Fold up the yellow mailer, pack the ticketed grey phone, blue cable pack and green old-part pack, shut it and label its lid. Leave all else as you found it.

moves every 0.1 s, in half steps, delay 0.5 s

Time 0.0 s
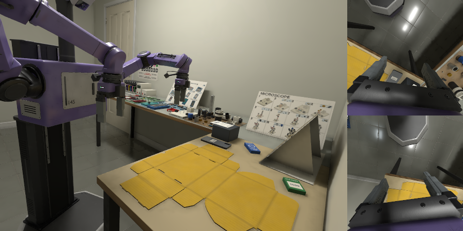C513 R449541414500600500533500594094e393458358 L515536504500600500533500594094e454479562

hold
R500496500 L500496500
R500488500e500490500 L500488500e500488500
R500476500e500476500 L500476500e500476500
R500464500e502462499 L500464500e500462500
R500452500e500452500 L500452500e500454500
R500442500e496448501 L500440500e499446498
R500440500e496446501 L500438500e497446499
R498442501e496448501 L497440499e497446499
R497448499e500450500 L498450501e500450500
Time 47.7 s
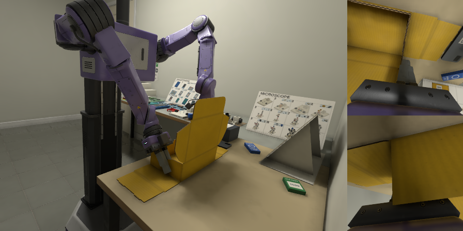C513 R507576390548577457567499574006e448465377 L548557434515597481567504574000e534438494

R458506456 L526514535475504537500
R468506465e460504479 L526516531475504535500
R481506477 L525522527472504534500
L524530525471502532500
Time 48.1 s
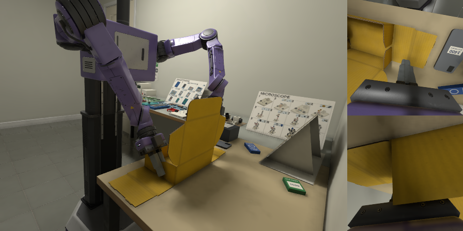C513 R502576384548577457567499574006e444464374 L550557445491597476565524572000e547447518

R496506495505500496500 L518548519472502529500
R497506497510500492500e464514483 L511562513477500524500
R496506495518500485500e435526473 L503560503483500517500
R496506495522500479500e414538468 L499548496489500510500
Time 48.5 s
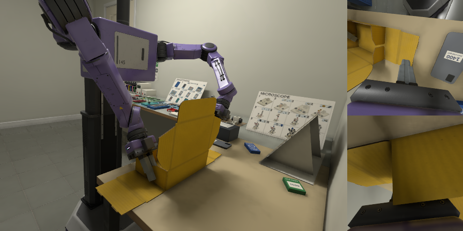C513 R495576377548577457567500574006e437463370 L554559452470588463559548565000e551461537

R495506493521500482500e419536477 L488526485493500505500
R496506495516500486500e437530485 L481512477e497514497
L467502463
L459502453
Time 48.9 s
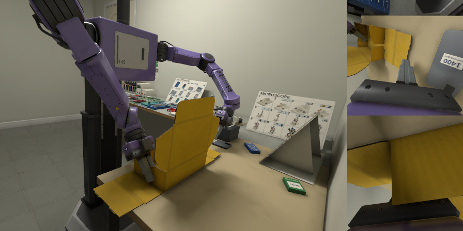C513 R495576376550577460567496574006e433464368 L557568455455574450550567555000e550475543

R500506500497500503500 L462502454
R500506500490500508500 L473500467
R501506502482500515500 L485500482
R503506501477500519500 L493498492
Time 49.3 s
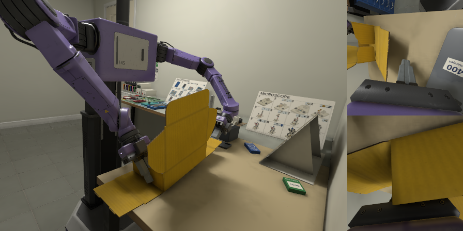C513 R494576376557575468566481573006e420469364 L555572453453571447547571552000e550482541

R503506503479500518500 L489488487
R501506502484500514500 L481474477500500500525
L470456464
L461446457500500500540
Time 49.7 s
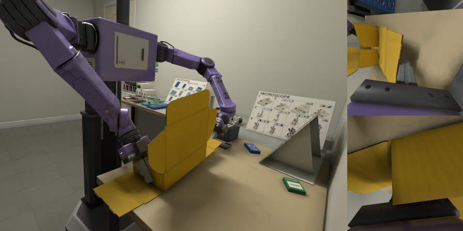C513 R494576376556576466566484573006e420469364 L549572446453571447548571552000e550482537

L453450449500500500525
L447460443501500502519
L443476438502500499500
L442490436506500498500e498486443
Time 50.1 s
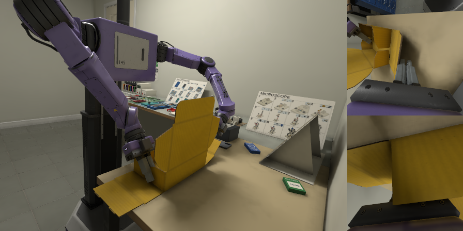C513 R495576376549577458567498575006e427468366 L547571444453571447547571552006e550481536

L442500436508502493500
L445506437511502490500
L452512445517500483500
L461516457523500476479
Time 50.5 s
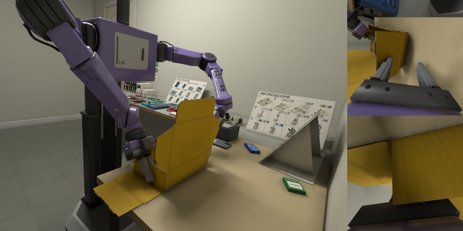C513 R495576376548577457567500574006e428468366 L539562435453571447547571553064e551476533

R500506500 L474522471527498469500
L487526483527496464500
L502528495523494459500
L508526497520492461500
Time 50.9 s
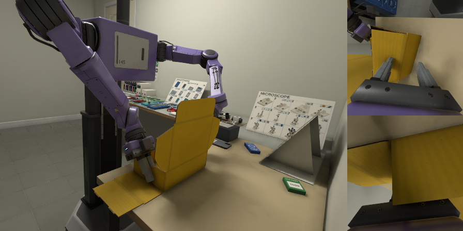C513 R494576376548577458566499575006e428468366 L529562424456575451550566556064e551472521

L508520499512494470500e448456434
Le484494480
Le517522517
Le528534530
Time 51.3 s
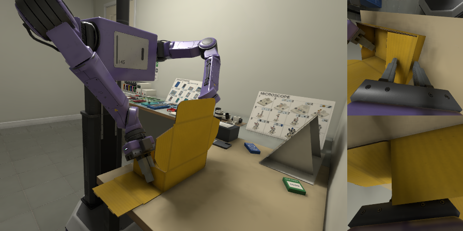C513 R494576376548577457567500574006e429468366 L525565419471588463559547565043e545461503

Le533544537
L504506500502500495491e526540531
L504514500505498483500e493504488
L507522502507494467500e451466437
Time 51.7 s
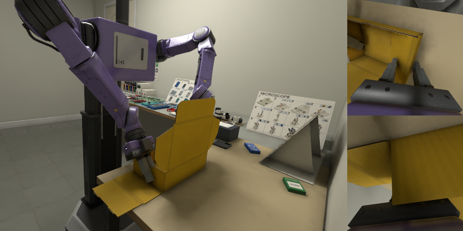C513 R494576376548577457567500574006e429468366 L525567419486594468563533570043e537452491

L506526500506494457500e409438397
L509528501504494454493e390444392
L511530502500494453500e404470412
L511532500495494457497e441508443
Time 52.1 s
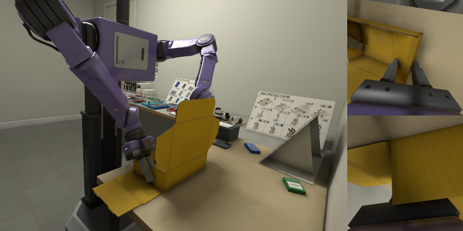C513 R494576376548577457567500574006e428468366 L525567419488594468564532570036e542458497

L510528498489496459500e485536476
L508524497486498462500e508550493
L505516496486498469500e515546501
L504512499490498478500e513540501
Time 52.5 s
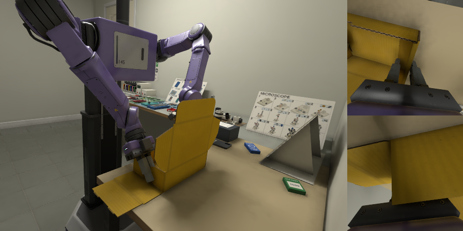C513 R494576376548577457567500574006e429468366 L526571419512595471567514573028e530450484

Le515526507
hold
L504504500
L504502500500500500497
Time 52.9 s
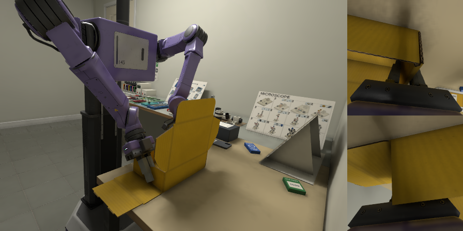C513 R494576376548577457567500574006e428468366 L527575419532589467567503574026e524453477

L505498502500500500497
L505494502500500500477e510498509
L506490504e510492511
L501488502
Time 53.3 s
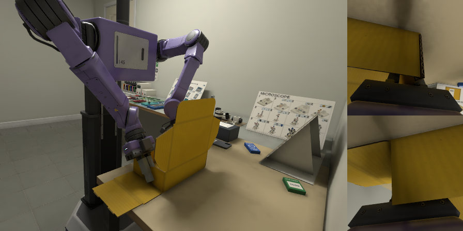C513 R494576376548577457567500574006e429468366 L528576419541584464567500575026e526458477

L503488501
L503490501
hold
hold
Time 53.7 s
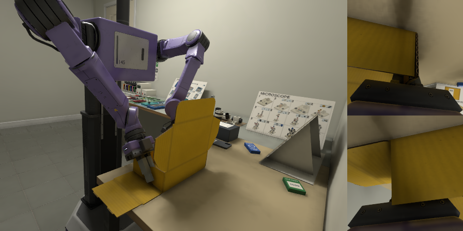C513 R494576376548577458567500575006e428468366 L529576420540584464567500575013e527458478

L499496498
hold
hold
L499508498493500498507
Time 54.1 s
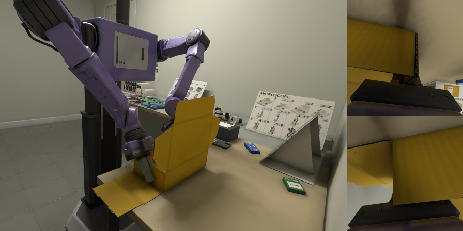C513 R494576376548577458566499575006e428468366 L529574420542584465567498574013e527457479

L499520498489500493500
L499524498486500492500
L497522499488500490507
R499506498 L497520499
hold
R499506498
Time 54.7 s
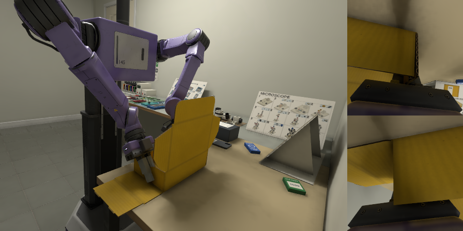C513 R494576376548577458567500575006e428468366 L529575420542584464567499574013e527457479

hold
hold
L496522500496500495519
hold
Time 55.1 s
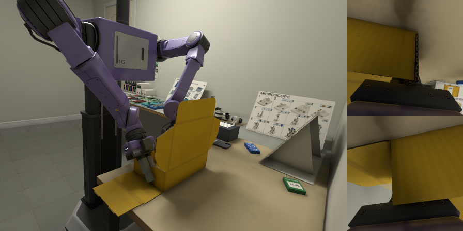C513 R495576376548577457567500574006e429468366 L529576420544581460567500574013e528460479

hold
hold
L498518501497498492500
L500518504502498489500
L503518508508498482500e489526487
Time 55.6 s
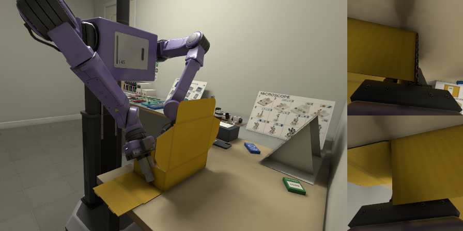C513 R494576376548577457567500574006e429468366 L529576420544581460567501574032e528460479

L503518509511498479500e489528487
L503518508512498481500e492530490
R500506500 L502520506507498485500
L500520504
hold
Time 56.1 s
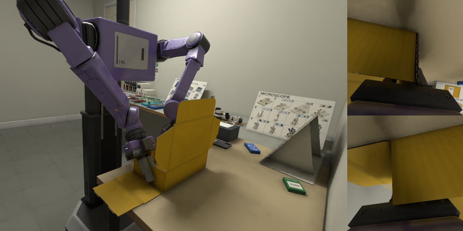C513 R494576376548577457567500574006e429468366 L529576420544581460567500574032e528460479

hold
L496510500490498497500
L494500496486498503500
L493498494483498506500
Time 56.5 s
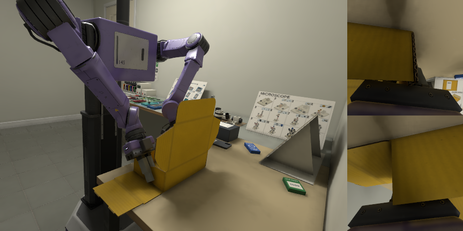C513 R494576376548577457567500574006e429468366 L530576421549580466567490573032e528462478

L494498496485498506468
L497500497488498502500
hold
hold
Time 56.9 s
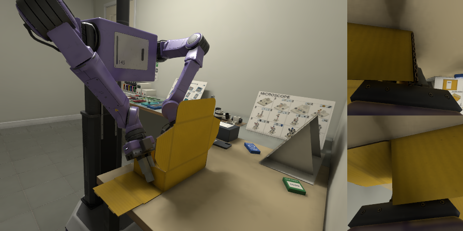C513 R494576376548577457567500574006e429468366 L530576421548580465567491573032e528462478

hold
hold
R499506498500500500540
R499506498500500500540
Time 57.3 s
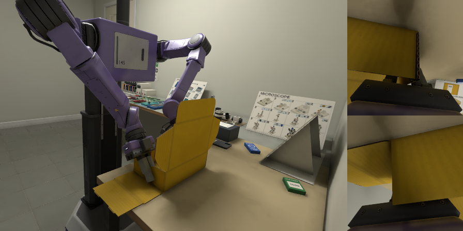C513 R494576376548577457567500574006e429468366 L529575420545579459567500574032e530461481

R499506498500500500532
hold
hold
hold
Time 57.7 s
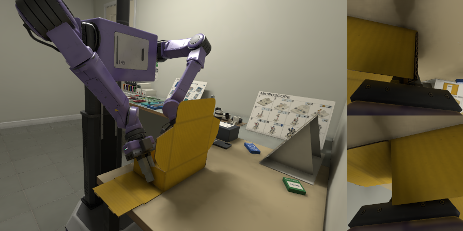C513 R494576376548577457567500574006e428468366 L529575420546579459567500575013e531462481

R499500498500500500500
R496482501504500505500
R489456506510500511500
R481420511518500519500
R473400514524500525500
R465408502531498527500
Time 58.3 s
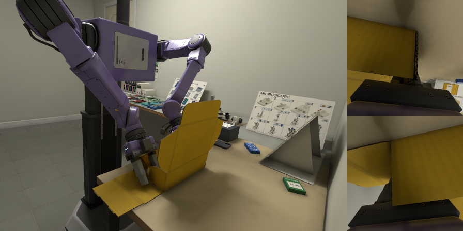C513 R494576376547577457567500574050e429468366 L529575420546579459567500575013e531462481

R457434486538498527500
R451466465544496522500
R450484450547496517460e448452509
R450496440547496512460e426496491
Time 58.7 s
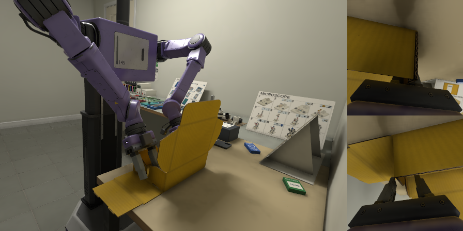C513 R493570377543582461567500574050e426461366 L529575420546579459567500574013e531462481

R449500438548496508468e399544475
R445506437548496502500e372584471
R440508437548494493500e377598479
R440512435545494483500e393596493
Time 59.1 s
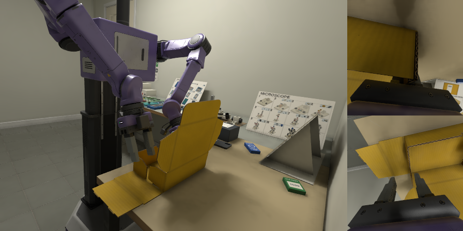C513 R485557376529593480566495575050e418442368 L529575420546579459567500575013e530462481

R440516437543494478500e415588501
R444520440542496474500e446574503
R446524441539496473500
R457542452536498472500 L502504499495500504500
